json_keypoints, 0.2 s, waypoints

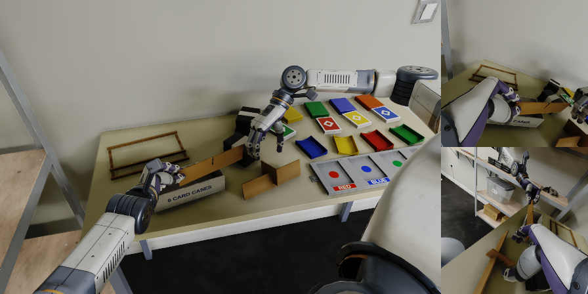R 497 -148 107, -27 16 -95, 24 97 9, 68, tips 15 5 124, 24 88 125, 6 88 125, -10 40 66, -22 39 60. L 571 113 133, 0 -84 -54, -100 4 -7, 0, tips 15 -39 124, 23 -52 125, 6 -52 125, -10 -42 56, -22 -42 51. Base. Camera 69 378 671, 60 -49 -63, -65 -76 -3
{"right": {"points": [528.6, -166.8, 221.0, 486.0, -190.2, 102.8, 507.2, -105.2, 111.1], "thumb": [15.1, 4.9, 124.1], "index": [23.7, 88.1, 125.3], "middle": [6.5, 87.9, 125.2], "ring": [-10.2, 40.0, 66.3], "little": [-21.5, 39.1, 59.7]}, "left": {"points": [570.8, 213.7, 198.0, 561.3, 113.4, 132.0, 581.3, 112.6, 133.5], "thumb": [14.8, -39.0, 123.9], "index": [23.5, -51.8, 125.5], "middle": [6.1, -52.3, 124.8], "ring": [-9.9, -42.5, 56.1], "little": [-21.8, -41.7, 51.2]}, "base": [0.0, 0.0, 0.000]}

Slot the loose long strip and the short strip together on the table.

{"right": {"points": [529.2, -165.6, 206.1, 486.0, -189.9, 88.3, 507.6, -104.7, 95.8], "thumb": [15.2, 5.0, 124.2], "index": [23.6, 88.2, 125.1], "middle": [6.5, 88.1, 125.2], "ring": [-10.4, 39.9, 65.7], "little": [-21.0, 39.1, 59.6]}, "left": {"points": [566.8, 214.9, 187.8, 560.1, 113.4, 123.4, 580.3, 113.6, 124.2], "thumb": [16.1, -53.8, 118.7], "index": [21.6, -44.2, 122.5], "middle": [5.5, -45.5, 121.4], "ring": [-10.1, -42.4, 56.2], "little": [-21.3, -41.3, 51.5]}, "base": [0.0, 0.1, 0.000]}
